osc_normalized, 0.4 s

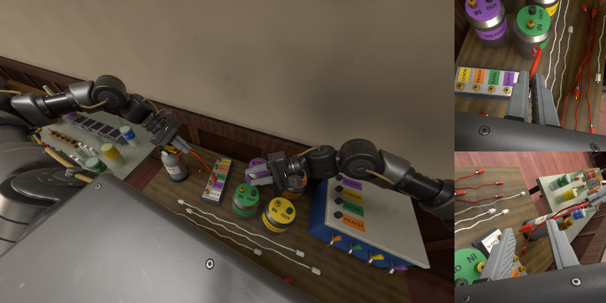R 383 85 1166, -37 79 -49, 15 57 81, 37. L 380 355 1163, 15 -64 -75, -99 -13 -9, 6. Base. Camera 118 37 1610, 56 30 -77, 47 -88 0

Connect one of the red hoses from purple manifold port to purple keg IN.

[-0.015, 0.032, -0.113, -0.190, 0.226, -0.341, 0.32, -0.056, -0.144, 0.016, 0.003, 0.095, -0.024, 0.89, 0.000, 0.000, 0.000]
